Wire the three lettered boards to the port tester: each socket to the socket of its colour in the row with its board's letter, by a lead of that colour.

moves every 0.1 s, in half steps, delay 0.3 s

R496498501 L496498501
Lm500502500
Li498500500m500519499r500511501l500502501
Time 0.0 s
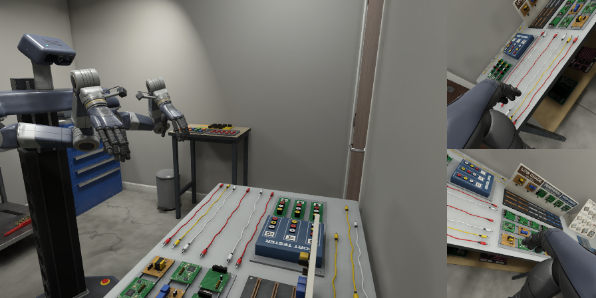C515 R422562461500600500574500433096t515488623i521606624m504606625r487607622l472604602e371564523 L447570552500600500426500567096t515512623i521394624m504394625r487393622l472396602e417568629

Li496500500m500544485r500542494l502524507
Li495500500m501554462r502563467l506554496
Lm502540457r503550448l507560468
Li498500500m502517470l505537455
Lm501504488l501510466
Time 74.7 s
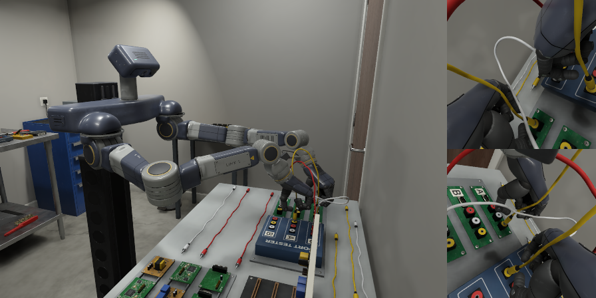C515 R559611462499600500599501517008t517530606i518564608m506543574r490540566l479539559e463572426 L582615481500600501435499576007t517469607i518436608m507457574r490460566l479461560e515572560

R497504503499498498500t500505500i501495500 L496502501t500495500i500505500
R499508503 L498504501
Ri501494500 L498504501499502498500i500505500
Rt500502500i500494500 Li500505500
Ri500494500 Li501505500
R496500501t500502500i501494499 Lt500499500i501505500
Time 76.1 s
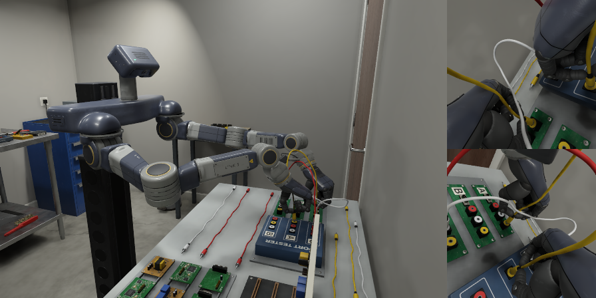C515 R559614463501600500598499518000t517535605i519553607m507543572r491540564l479539558e462573426 L582617481501600500436501577000t517464606i519446607m507457573r490460565l478461559e515573561

R497554499 L499552503m500500497r500500497l500500498
Rm500500497r500500497l500500498 L499550503504500505500t501495500m500500497r500500497l500500498
hold
Rm500500497r499501498l500501498 Lm500500497r500499498l500499498
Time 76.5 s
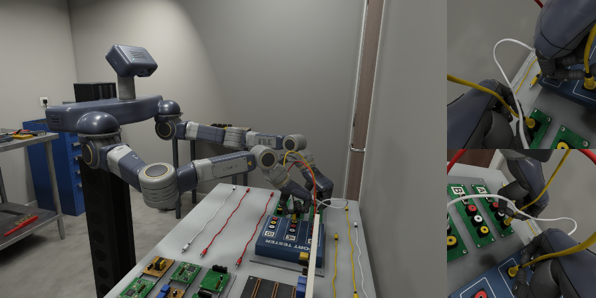C515 R559615462503600500598497518000t517536604i519555605m507543569r491540561l479539555e462575426 L582618481502600498436503577000t517464604i520445606m507457569r490460561l479460555e515575560

hold
Rm500501498l500501499
R496542501r500501499l500501499 L497540503m500499498r499499499l500499499
R496528501 L497526503
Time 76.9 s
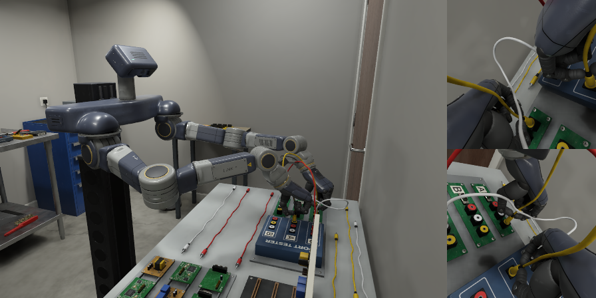C515 R560615462503600500598497518000t517536603i520555605m507543565r490540558l479540553e462575426 L583619481502600498435503576000t517464604i520445606m507457565r490459558l479460553e515575560

R496510501498498505500 L497508503
R494494502m500501499r500502499l500501499 L496490501m500499500r500499499e499488504
R494480502 L495478504e503480503
R492480501 L495478504r500499499l500500499
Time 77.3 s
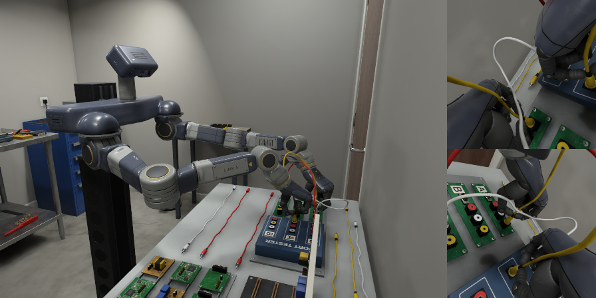C515 R560615462502600500598498518000t517536604i520555606m507544564r490541557l478541552e462575426 L583618481501600499436501576000t517464605i520446606m507456563r490458557l478458552e515575560

R492484503 L492482503
Rt501504498i501494496 Lt501495498
Ri501494496 Li501506497
hold
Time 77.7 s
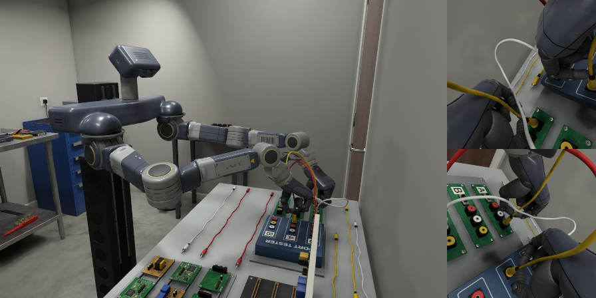C515 R560613462500600500598500519000t518537606i519553609m507545563r490543556l478542551e462573426 L583616481500600500436500576000t517463606i519447608m507455563r490457556l478458551e516572561

R494492502
R493486498t500501499i500498497m500499503r500499502l500499501 L494488506t501499499i500502498m500501502r500501502l501500501
R490478491t500496500i499506498m500498507r500499503l501498505 L494480513t501505500i499494498m500500506r500502507l501502505
R483466483498502501500t500492501i499511499m500500508r500498508l501497506 L494466524501498497500t500509501i498489498m500502508r500502506l501503506
R475458477496502499500i499511500m500500508r500499505l501498506 L491458535503496497500t500509502i498489499m500501508l501502506
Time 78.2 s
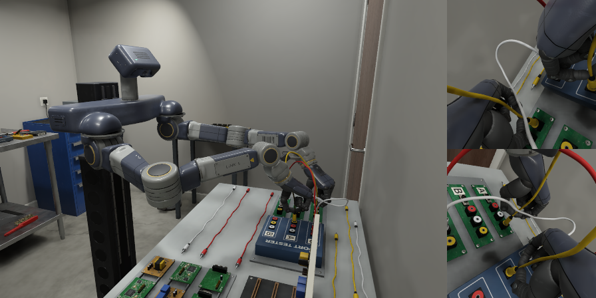C515 R559612462500600500598500519000t518537606i519553609m507545563r490543556l478542551e462573425 L583615482500600500436500576000t517461606i520447609m507455563r490457556l478458551e516572561

R456454473492506501500i499506501e475468473 L476454553507494495500t500505500r500500502
R436452470486510503500i499502500r500500502 L459452570512492492500r500500502l500500503e505480579
R418460474482512502500l500500502 L438460577516488490500m499500501r500500502e498472590
R410470481477514502500r500500502 L424470578519486489500r500500502
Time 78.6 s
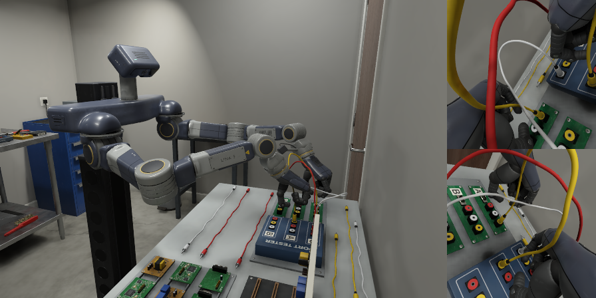C515 R555605458500600497599500517009t518530606i518564608m507544573r490541563l479539558e460570423 L581608487502600502434500575008t518470607i518436607m507457572r490460562l479461557e517570566

R407486482473516503500r500500502 L418486578521484486500m500500501r500500502
R409496482473518503500 L418494578522482486500
R410506479472518504500 L420504579524482485500e487470547
R408514475470518504500 L422510579526480484500e486464539
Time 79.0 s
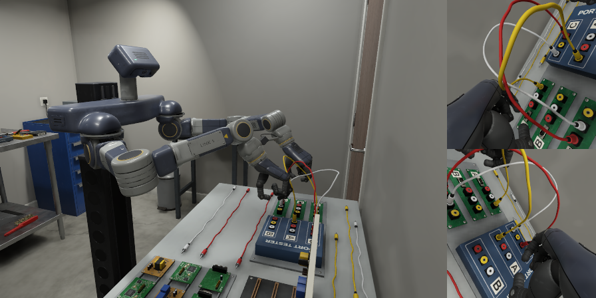C515 R537597452499598482600503507010t518529606i517565608m507544574r490541565l479539560e450561414 L568600504510598514427497569009t518470606i518435607m506457574r490460565l478461560e516564585

R407520472470520504500 L425516580528478484500
R406526470467522503500 L425520582528478484500
R410532468467522503500e489480500 L429526581528480484500
R413540470468522505500e499486503 L431534580527480482500
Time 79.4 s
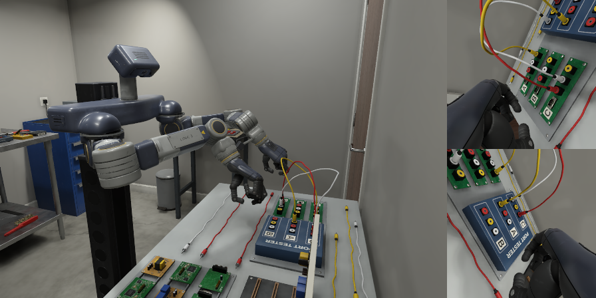C515 R517599446493592462600504493010t518529606i517565608m507544574r490540566l479539560e441555410 L551601522519592533418496557009t518470606i517435607m506457574r490460566l478461560e513558598

R417552470470520504500e507500502 L435548574526480482500e499480485
R427564473472518504500e514516504 L441560566524480485500e508466468
R446566481480512503500e521526505 L457562547519486489500e508464457
R466560489488506502500e519530506 L474556528511492494500e507474455
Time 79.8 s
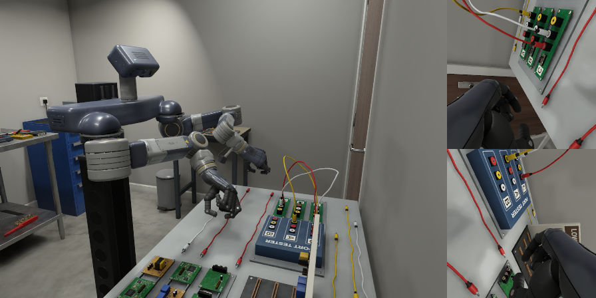C515 R498606438484581443597503475010t518529607i517565608m507544574r490540566l479539560e438551409 L536607541524581554410498543009t518470606i517435607m506457574r490460566l478461560e511555602

R483546495494504502500e514526504 L488544513506496498500e508494469
R494530500498502501500 L494532506e506510481
R498514501 L497516503
R498504501 L498504501
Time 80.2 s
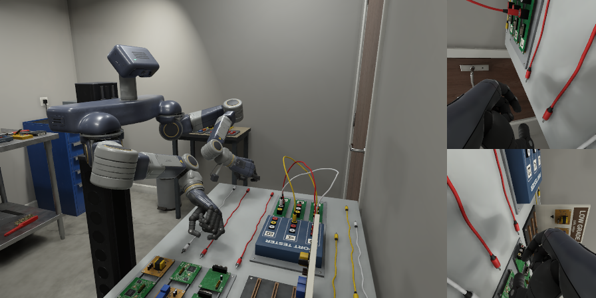C515 R487619434478572435595500468010t518529607i517565608m507544574r490540566l479539560e440556409 L529619550525572565406501535009t518470606i517435607m506457574r490460566l478461560e513548595

hold
hold
hold
hold
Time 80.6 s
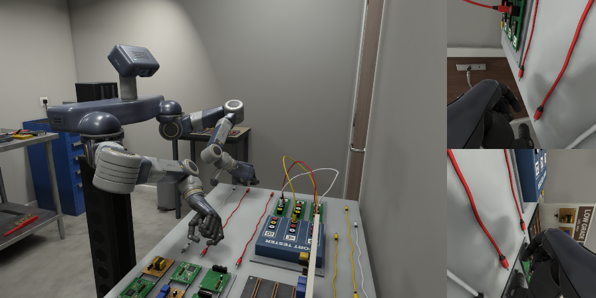C515 R487623434477572435594500467010t518529607i517565608m507544574r490540566l479539560e442558409 L528623550524572565406500535009t518470606i517435607m506457574r490460566l478461560e514550592

hold
R500500500 L501498502
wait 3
R499516503498502501500 L500516500500498500500
R499532503 L500534500
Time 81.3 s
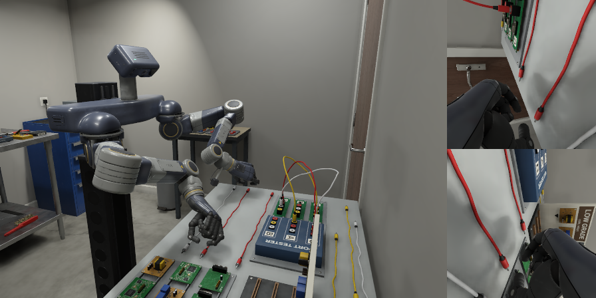C515 R487623434477572435594500467010t518529607i517565608m507544574r490540566l479539560e442558409 L529623551524572565406500534009t518470606i517435607m506457574r490460566l478461560e513550593

R501534502 L500534500500498500500
R501526502499502498500 L500524500500498500500
R498516501 L498518501
R496510501 L496512501
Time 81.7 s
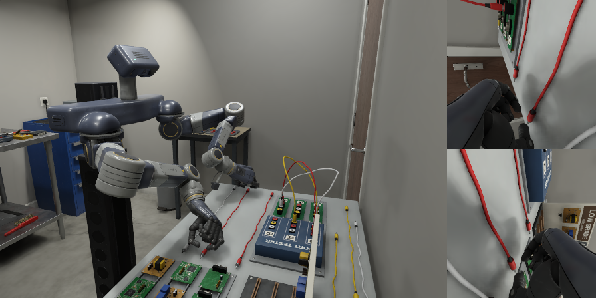C515 R487627434476572434594501466010t518529607i517565608m507544574r490540566l479539560e443561410 L529627551523572566406500533009t518470606i517435607m506457574r490460566l478461560e514552592

R498506501
L498500501
hold
hold
